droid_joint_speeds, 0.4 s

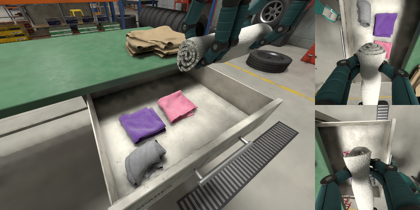R joints 77 62 -61 89 -90 87 10, 521 -250 946, 3 9 -100, -84 -53 -7, 14, tips 0 -30 145, 12 1 145, -12 0 146. L joints 114 23 -96 89 -78 68 117, 421 -84 947, 9 -2 -100, 86 50 7, 8, tips 0 21 145, 12 -4 147, -12 -4 147. Torso joints 479. Base. Head 0 43. Camera 191 0 1038, 73 0 -68, 0 -100 0

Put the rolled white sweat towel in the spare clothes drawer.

[-0.11, -0.04, -0.04, -0.01, -0.07, -0.11, -0.01, 1.00, 0.000, 0.000, 0.000, 0.000, 0.000, 0.000, 0.000, 0.000, 0.000, -0.12, -0.05, -0.07, 0.00, -0.11, -0.12, 0.04, 1.00, 0.000, 0.000, 0.000, 0.000, 0.000, 0.000, 0.000, 0.000, 0.000, 0.000, 0.000, 0.000, 0.000, 0.00, 0.00]
